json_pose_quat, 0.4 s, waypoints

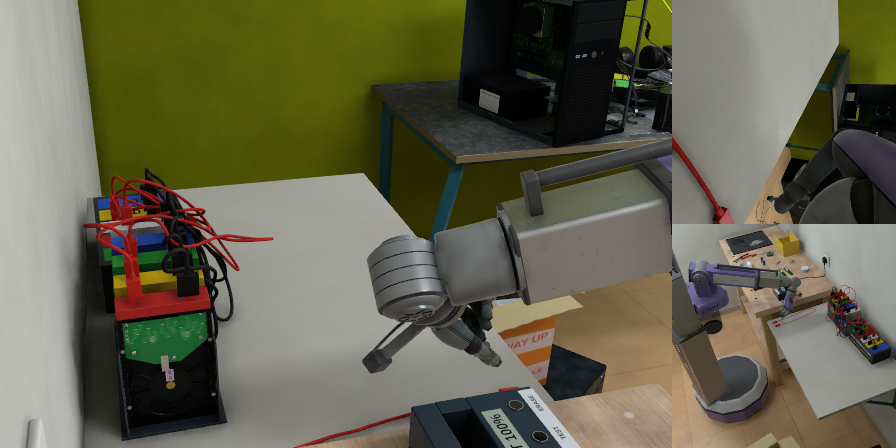R 364 -353 77, -61 36 -71, -43 -90 -8, 5, tips 15 31 122, 15 64 123, 7 36 87, -9 32 78, -18 32 70. Base. Camera 956 166 604, -52 -74 -43, -82 57 2
{"arm": {"position": [0.364, -0.353, 0.077], "rotation": [0.123, -0.904, 0.191, 0.363], "gripper": 0.005, "thumb": [0.015, 0.031, 0.122], "index": [0.015, 0.064, 0.123], "middle": [0.007, 0.036, 0.087], "ring": [-0.009, 0.032, 0.078], "little": [-0.018, 0.032, 0.070]}, "base": [0.000, 0.000, 0.000]}

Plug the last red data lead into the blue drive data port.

{"arm": {"position": [0.333, -0.344, 0.014], "rotation": [0.123, -0.889, 0.215, 0.386], "thumb": [0.015, 0.030, 0.122], "index": [0.016, 0.064, 0.123], "middle": [0.006, 0.036, 0.086], "little": [-0.018, 0.032, 0.071]}}
